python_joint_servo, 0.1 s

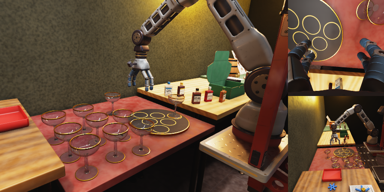R joints -11 31 97 0 52 3, 863 106 173, -1 0 -100, 99 14 -1, 110, tips 19 -63 147, 18 62 147, -18 62 147, -18 -62 147. Torso joints 348. Camera 99 741 412, 72 -63 -28, -65 -76 5
arm.servo_j([-0.186, 0.550, 1.698, 0.004, 0.906, 0.045])
arm.gripper.move(0.110)
arm.move_thumb(0.019, -0.063, 0.147)
arm.move_index(0.018, 0.062, 0.147)
arm.move_middle(-0.018, 0.062, 0.147)
arm.move_ring(-0.018, -0.062, 0.147)
torso.move(0.348)

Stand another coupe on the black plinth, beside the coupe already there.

arm.servo_j([-0.237, 0.646, 1.531, 0.006, 0.968, 0.235])
arm.move_index(0.018, 0.063, 0.147)
arm.move_middle(-0.018, 0.063, 0.147)
arm.move_ring(-0.018, -0.063, 0.147)
